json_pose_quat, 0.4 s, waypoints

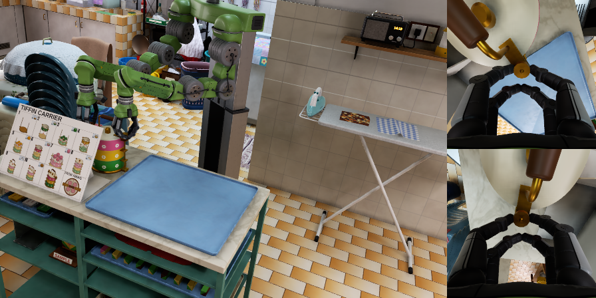R 646 9 1004, 0 0 -100, 71 70 0, 21, tips 18 -18 146, 18 19 146, -18 6 142, -18 -5 142. L 544 185 1003, -1 0 -100, -100 5 1, 21, tips 19 19 146, 18 -18 146, -18 -6 143, -18 5 143. Base. Camera 1157 1604 1761, -56 -69 -46, -81 58 11
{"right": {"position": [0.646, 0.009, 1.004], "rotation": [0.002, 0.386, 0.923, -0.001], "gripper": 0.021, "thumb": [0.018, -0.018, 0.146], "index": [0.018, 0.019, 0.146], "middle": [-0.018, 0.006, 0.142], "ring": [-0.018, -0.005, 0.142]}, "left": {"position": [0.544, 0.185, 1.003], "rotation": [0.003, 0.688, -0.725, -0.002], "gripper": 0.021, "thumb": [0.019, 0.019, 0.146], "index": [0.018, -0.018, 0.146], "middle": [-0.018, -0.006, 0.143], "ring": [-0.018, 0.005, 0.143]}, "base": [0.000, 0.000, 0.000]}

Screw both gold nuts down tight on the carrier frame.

{"right": {"position": [0.644, 0.008, 1.005], "rotation": [0.001, 0.432, 0.902, -0.002], "gripper": 0.023, "thumb": [0.018, -0.020, 0.146], "index": [0.018, 0.020, 0.147], "middle": [-0.018, 0.008, 0.143], "ring": [-0.018, -0.007, 0.143]}, "left": {"position": [0.546, 0.184, 1.004], "rotation": [0.002, 0.643, -0.766, 0.000], "gripper": 0.023, "thumb": [0.019, 0.020, 0.147], "index": [0.018, -0.019, 0.146], "middle": [-0.018, -0.008, 0.143], "ring": [-0.018, 0.007, 0.143]}}
